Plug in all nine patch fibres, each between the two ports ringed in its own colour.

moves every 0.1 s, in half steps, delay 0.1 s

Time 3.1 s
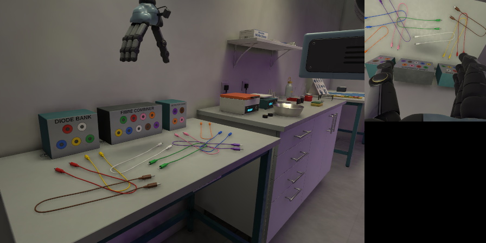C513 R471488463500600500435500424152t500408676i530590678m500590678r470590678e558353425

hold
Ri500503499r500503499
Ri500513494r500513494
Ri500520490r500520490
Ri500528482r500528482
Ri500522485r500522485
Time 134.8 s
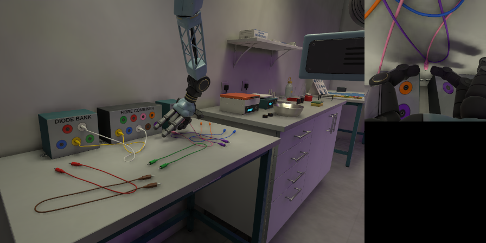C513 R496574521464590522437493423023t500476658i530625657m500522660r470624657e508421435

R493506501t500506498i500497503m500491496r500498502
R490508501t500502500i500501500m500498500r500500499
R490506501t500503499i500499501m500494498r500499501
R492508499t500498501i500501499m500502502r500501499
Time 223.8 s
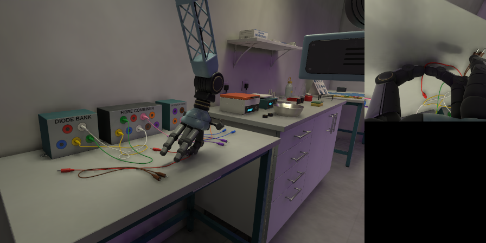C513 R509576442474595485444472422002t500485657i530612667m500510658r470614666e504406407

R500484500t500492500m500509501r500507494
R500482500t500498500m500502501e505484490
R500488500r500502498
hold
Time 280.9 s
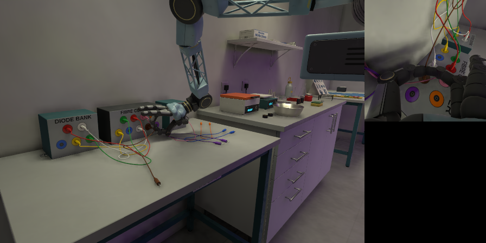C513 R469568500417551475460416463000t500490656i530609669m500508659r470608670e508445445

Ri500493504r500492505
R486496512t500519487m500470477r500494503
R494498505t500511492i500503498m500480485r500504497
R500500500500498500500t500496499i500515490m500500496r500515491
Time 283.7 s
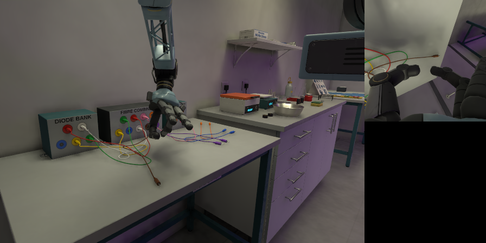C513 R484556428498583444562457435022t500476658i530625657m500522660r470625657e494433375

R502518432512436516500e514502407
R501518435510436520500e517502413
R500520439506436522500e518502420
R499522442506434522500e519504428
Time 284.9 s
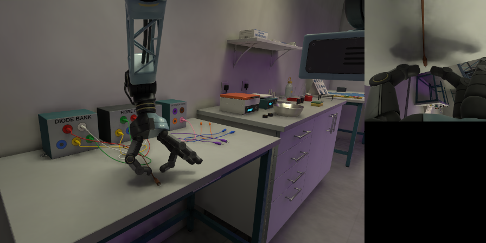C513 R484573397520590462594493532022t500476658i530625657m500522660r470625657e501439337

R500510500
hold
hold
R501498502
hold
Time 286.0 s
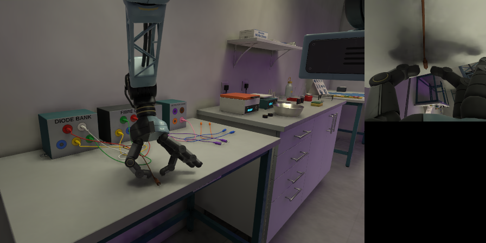C513 R484575397519591462595493531022t500476658i530625657m500522660r470625657e501440337

R510512505
R508518503
R503518500
R502512499
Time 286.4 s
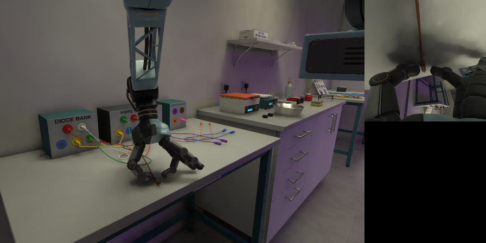C513 R486577398519590462595493531022t500476658i530625657m500522660r470625657e501441338

R500506500
R500504500
hold
hold
Rt500501501m500498500
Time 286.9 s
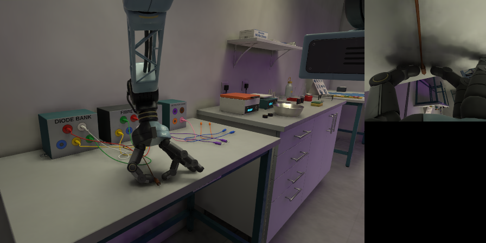C513 R486579398519591462595493531022t500476657i530625657m500522660r470625657e500443339

Rt500504501m500495500
R500502500500498500500
Rt500504500m500495500
R502502499500500500500t500503500m500495500
Rt500503500m500495500
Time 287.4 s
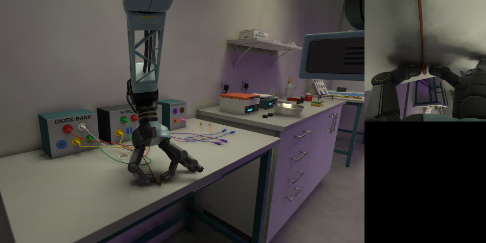C513 R485579398519591462594493532014t500480657i530625657m500517660r470625657e500443339

Rm500495500
Rt500503501m500495500
Rt500499501m500499500
Rt500501499i500499501m500496497r500498502
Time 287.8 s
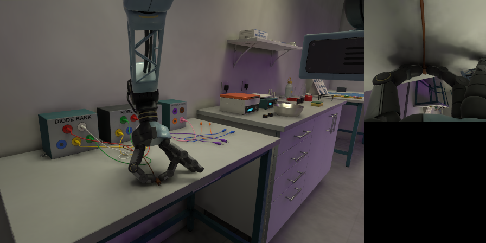C513 R486579398519591462595493532007t500482657i530625657m500512660r470625657e500443338

Rt500503499i500498502m500494497r500496504
Ri500497502r500495504
Ri500497502m500495498r500495504
Rt500503499i500497502
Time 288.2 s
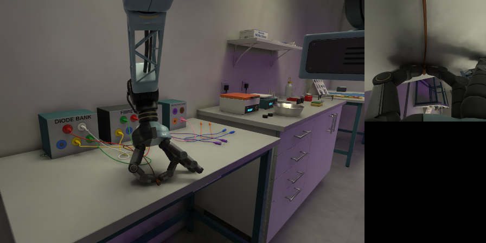C513 R486579398519591462595493532005t500483657i530624658m500511660r470623659e500443338

Ri500495504m500494497r500498502
Rt500504498m500493496r500497502
R500500500
Rt500505498i500494505m500491496r500497502
hold
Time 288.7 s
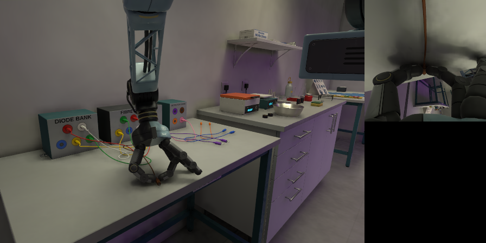C513 R486579398520591463595493532005t500483657i530621660m500511660r470616664e500443338

R501498502t500506497i500493505m500490495r500498502
R502486511t500507496i500493505m500489494
R507474526498502501500
R515466553499508498500t500509496i500496503m500487493r500498501e489490533
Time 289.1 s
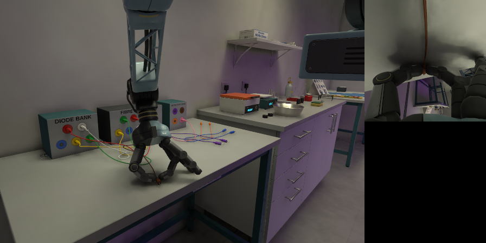C513 R486578399520591463595493532005t500483658i530617663m500511660r470615665e500442339

R523466578502516496500i500496503m500487492r500497502e484496549
R526468597502528493500t500509495i500495504m500486492r500496503e478496572
R529470602501538489500t500510495i500493505m500485491r500493505e476500585
R531474605501544486500t500510494i500492505m500484490r500493505e477506589
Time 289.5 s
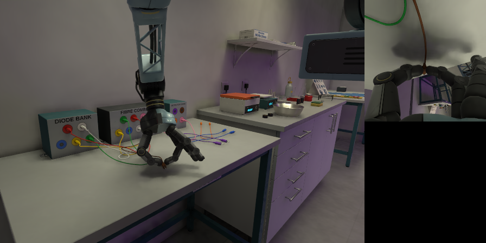C513 R489571410518591462597491524004t500483658i530612666m500511661r470612667e497440348

R529478600501548483500m500483490r500495503
R526480597500550482500t500511493m500482489r500498501
R526482597498552483500r500501499
R528482595497554484500t500512493i500500499m500481488r500500499e492510603
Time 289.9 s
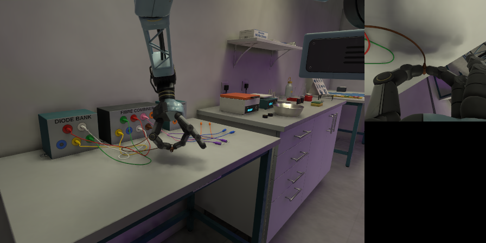C513 R496566434514589456597479487004t500483658i530604672m500511661r470605672e493441368

R528482592494554484500i500501499e496510602
R527482594492552485500t500513492i500502499m500480487e500514606
R527484594491552487500m500479486r500501500
R528486595491554487500
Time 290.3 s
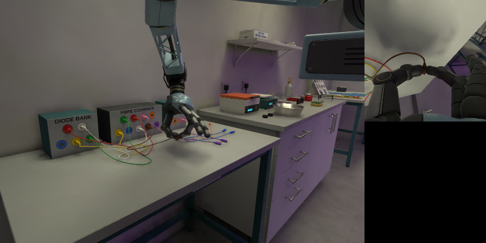C513 R501562453505586449581467452004t500483658i530605671m500511661r470605671e492443390

R528486595489554488500t500514491m500478485
R527484594488554489500e524508615
R527484594486554491500t500515490i500499500m500477484r500499501
R527486591485554492500
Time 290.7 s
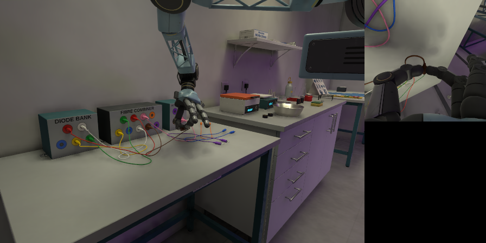C513 R506558473491581443554455428004t500483658i530606671m500511661r470606671e496444414

R527486591483554493500t500516490i500498501m500475483
R527488588483556496500e543502601
R527488585483558496500t500516489m500474482r500500499
R523490581483560499500
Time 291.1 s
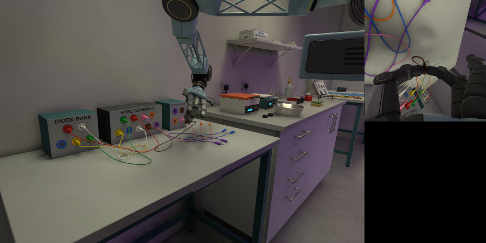C513 R512555492472575440520444420004t500484658i530604671m500511661r470605672e504444437

R522490579482560500500t500517488i500498501m500473480r500499500
R522492577481562503500t500518488m500472480r500497502
R519492574481562506500e568464587
R519492574483564507500i500498501m500471478r500496502e569456578
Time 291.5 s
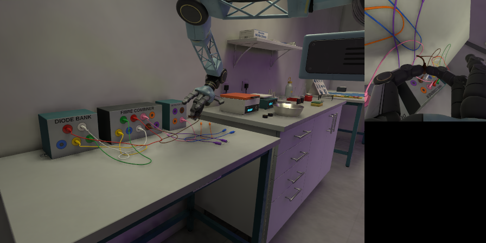C513 R516553509448568448485433428004t500484658i530602672m500511661r470604671e515443455

R518492572484562509500t500519487i500498501
R514498565487556509500i500497502m500470477r500497501
R507500560489548509500
R502504551495532507500t500520486i500498501m500469476r500498501
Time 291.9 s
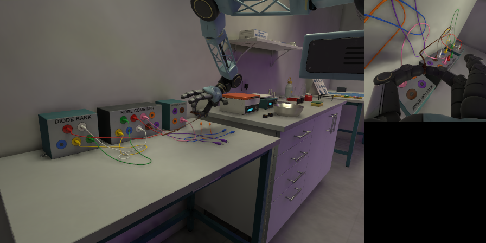C513 R519552525426559467461423449004t500484658i530601673m500511661r470600674e528436469

R496506541498516504500
R490510525t500521485i500498501m500468474r500498501
R491508514t500518488i500496502m500472479r500496502
R494504505t500515490i500492503m500476483r500492503
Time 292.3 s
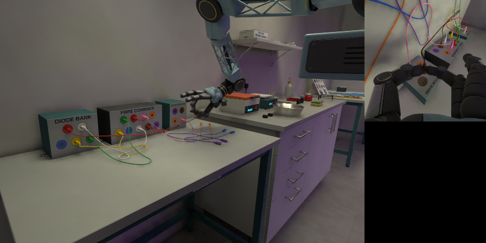C513 R518553534420555477457420458004t500484658i530598674m500511661r470598675e532437474

Rt500512492i500493503m500481487r500492503
Rt500511493i500496502m500483489r500496502
Ri500501500r500501500
R500500500
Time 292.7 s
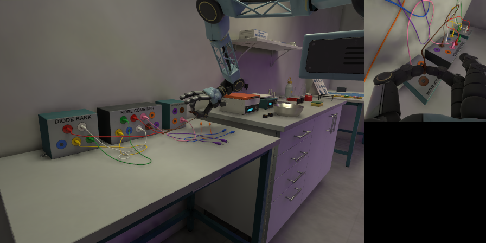C513 R518554535420555477457420458004t500484658i530592677m500511661r470591677e532438474

hold
Ri500502499r500502499
hold
hold
hold
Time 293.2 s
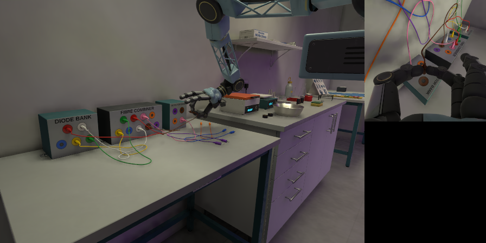C513 R517554535420555478457420457004t500484658i530594677m500511661r470594677e532438474

hold
R500502497
hold
R500500500
hold
